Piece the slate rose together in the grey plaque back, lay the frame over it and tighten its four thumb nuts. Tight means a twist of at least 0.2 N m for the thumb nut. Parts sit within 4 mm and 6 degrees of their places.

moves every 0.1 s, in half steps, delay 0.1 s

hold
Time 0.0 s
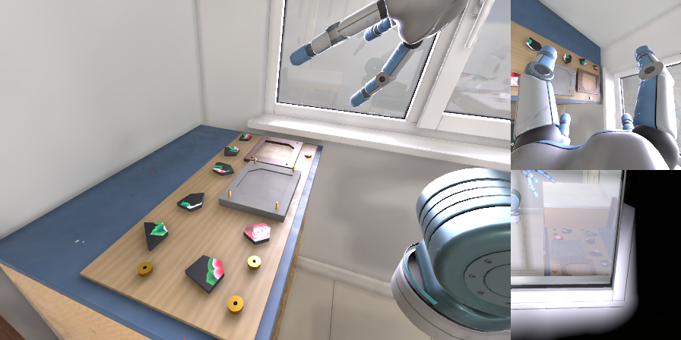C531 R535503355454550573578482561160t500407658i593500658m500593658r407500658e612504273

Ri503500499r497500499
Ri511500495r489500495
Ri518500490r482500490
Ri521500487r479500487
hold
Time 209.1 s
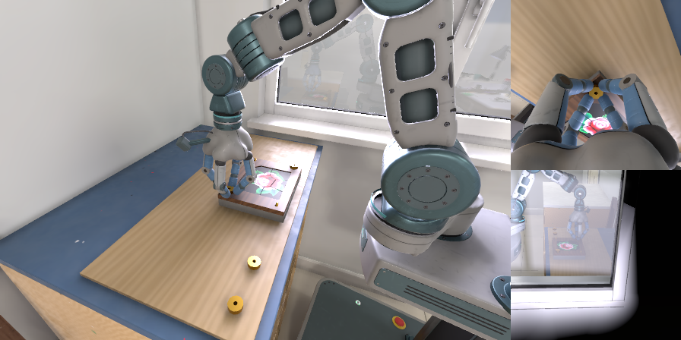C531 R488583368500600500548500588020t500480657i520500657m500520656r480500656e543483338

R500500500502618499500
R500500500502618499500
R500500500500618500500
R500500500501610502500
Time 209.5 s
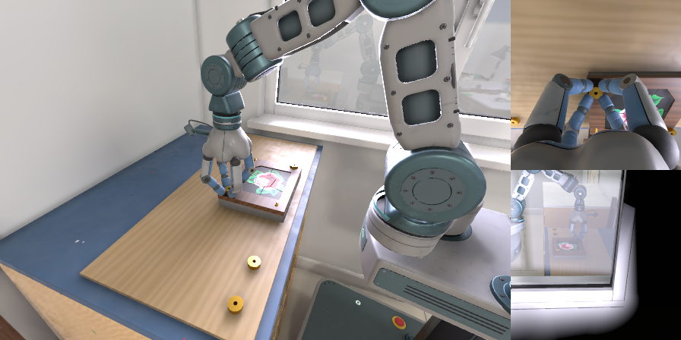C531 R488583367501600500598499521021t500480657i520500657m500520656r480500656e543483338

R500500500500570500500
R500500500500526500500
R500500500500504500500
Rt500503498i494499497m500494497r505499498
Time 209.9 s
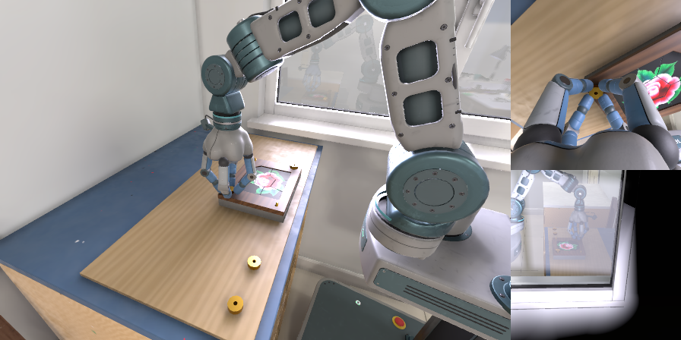C531 R487583367500600500599500489021t500480657i520500657m500520656r480500656e543483338

Rt500503499i495499498m500495498r504499498
R500500500500498500500t500501499i498500499m500498499r501500499
R500498500500488500500t500499500i501500500m500501500r499500500
R500498500500450500500t500497500i503500500m500503500r497500500
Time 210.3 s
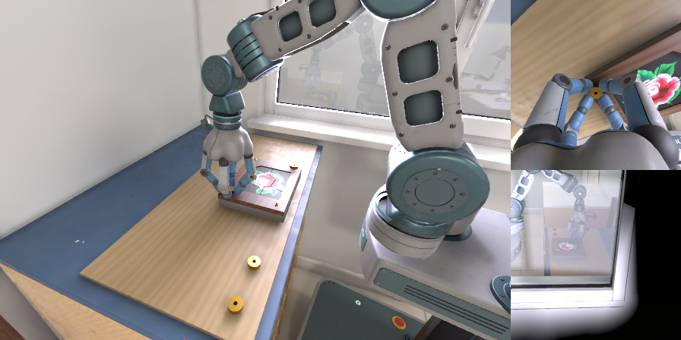C531 R487583367500600500600500493023t500479657i521500657m500521657r479500656e543483338

R500498500500408500500
R498498501500386500500
R498500501500382500500t500499500i501500500m500501500e500502500
R501500502500382500500t500499500i501500500m500502500r499500500
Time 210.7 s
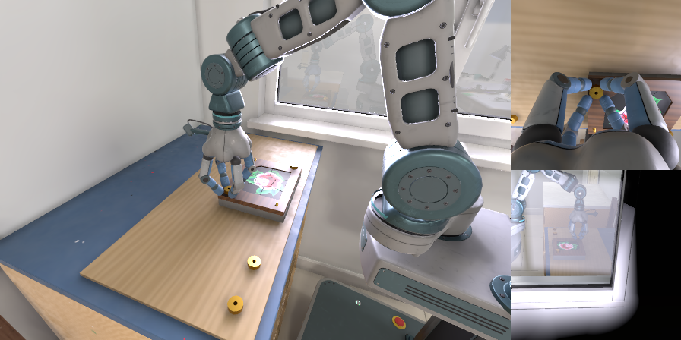C531 R487583368500600500578500563027t500477657i523500657m500523657r477500656e543483338

R502500499500382500500t500498501i502500501r498500501
R500500500499382498500m500502501
R500500500499382498500
R500500500500382500500
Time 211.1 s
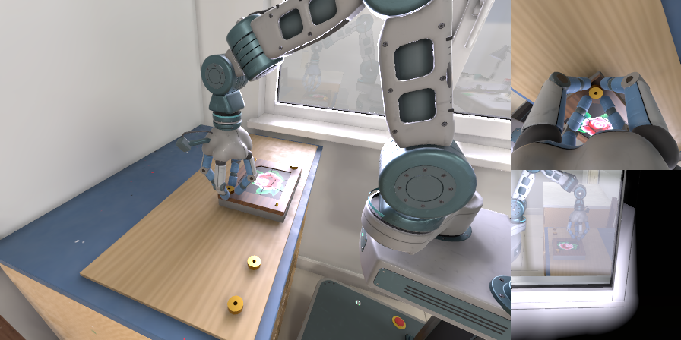C531 R487583367501600500503500600031t500475657i525500658m500525657r475500657e543482339

R500500500500382500500r499500500
R500500500499382498500
R500500500499382498500
R501498502498382501500e501498502
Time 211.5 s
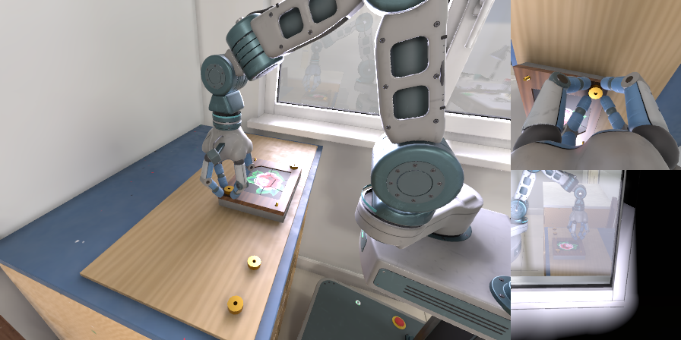C531 R487583367501600500426500567032t500475658i525500658m500526658r475500657e544481341

R501500502498382501500
R500500500500382500500
R498500501502382499500
R500500500500382500500
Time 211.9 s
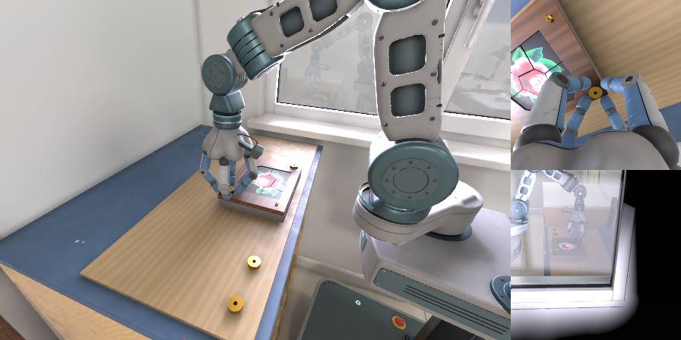C531 R487583368500600500401500486032t500475658i525500658m500526658r475500657e544481342

R502500499500382500500
R500500500500382500500
R500500500500382500500
R500500500500384500500
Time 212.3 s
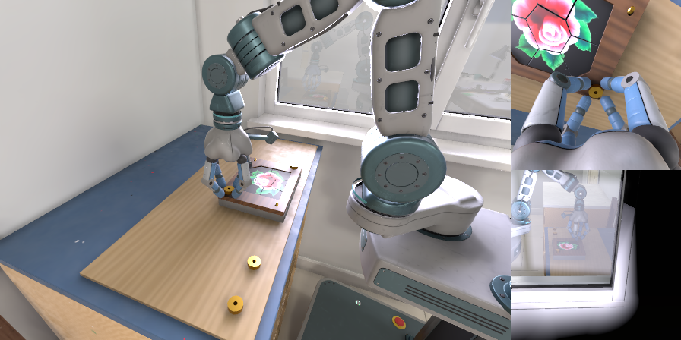C531 R487583367500600500438500422032t500475658i525500658m500526658r475500657e544480343

R500500500500384500500
R500500500500382500500e501500506
R500500500500382500500
R500498500500382500500
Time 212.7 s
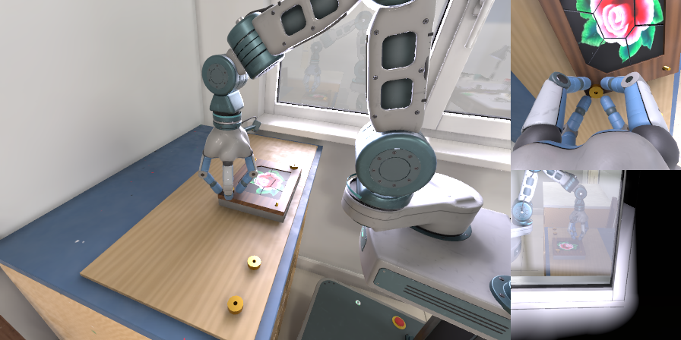C531 R487583367500600500529500404032t500475658i525500658m500526658r475500657e545480346

R501498502500390500500
R501500502500430500500
R500500500500474500500
R500500500
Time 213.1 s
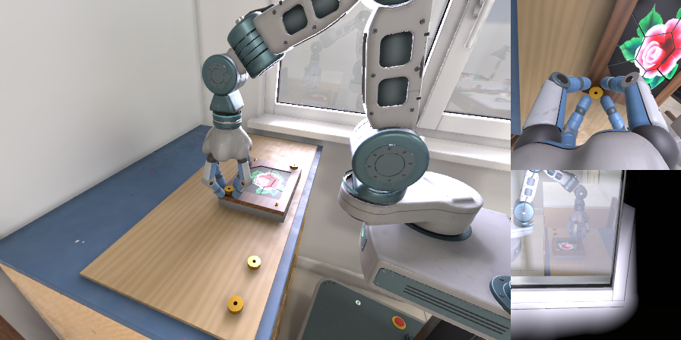C531 R487583368500600500573500432032t500475658i525500658m500526658r475500657e545479349

R500500500
Rt500505500i494500500m500494500r505500500
R500500500500502500500
R500500500500504500500t500505500i494500500m500494500
R500502500500504500500t500501500i497500499m500498499r501500500
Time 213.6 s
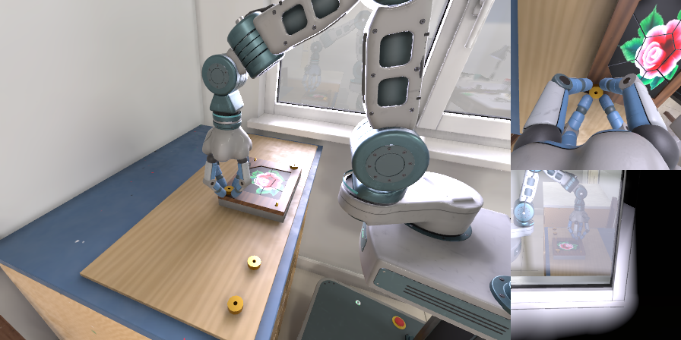C531 R487583368500600500573500432024t500479658i521500658m500522658r478500657e545479349

R500502500500512500500t500504498i493500497m500494497r505500498
R500502500500552500500t500505497i491500495m500491495r507500496
R500500500500594500500m500492496
R500500500500616500500i491500496m500492496r507500497
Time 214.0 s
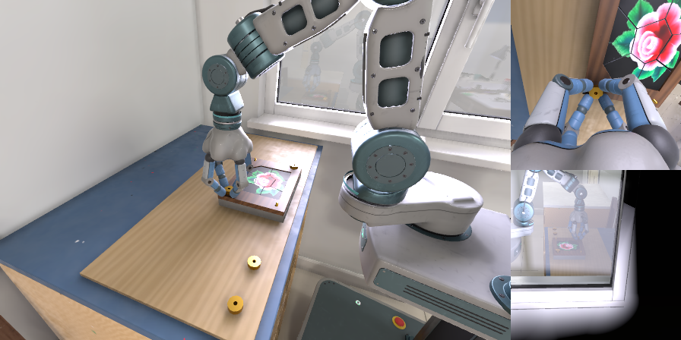C531 R487583368500600500543500410021t500480657i520500657m500520657r480500656e545479348

R500500500500620500500t500505498i490500496m500491496r508500497
R500500500502622499500t500506497i489500495m500490495r509500496e495504480
R500500500502622499500m500489495
R500500500500622500500t500506497
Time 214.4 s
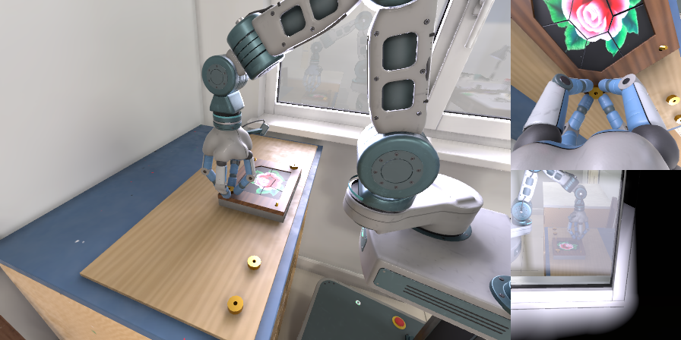C531 R488583368501600500457501409021t500480657i520500657m500520657r480500656e544480344

R500500500500620500500
R500500500500620500500
R500500500500620500500
R500500500500622500500
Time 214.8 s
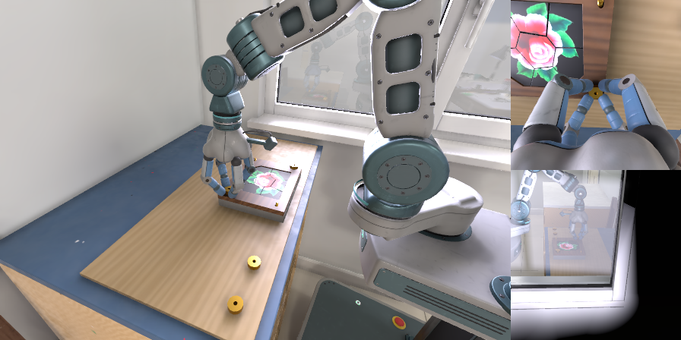C531 R488583368500600500406500465021t500480656i520500657m500520657r480500656e544481343

R500500500500622500500
R500500500500620500500
R500500500500620500500
R500500500500622500500
